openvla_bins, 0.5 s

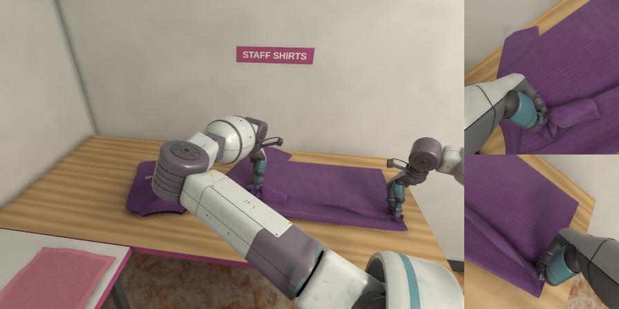R 585 208 1031, -6 99 9, 16 -8 98, 0, tips 20 49 153, 29 65 156, 5 64 153. L 103 125 1167, -6 99 8, -17 6 -98, 0, tips 22 -51 153, 31 -67 155, 6 -65 155. Base. Camera 1573, -2 -84 -54

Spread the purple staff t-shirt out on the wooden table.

129 124 133 139 128 127 90 126 103 131 128 147 127 128 143 129 129 125 132 136 128 127 110 127 155 131 128 108 129 128 110 128 128 128 128
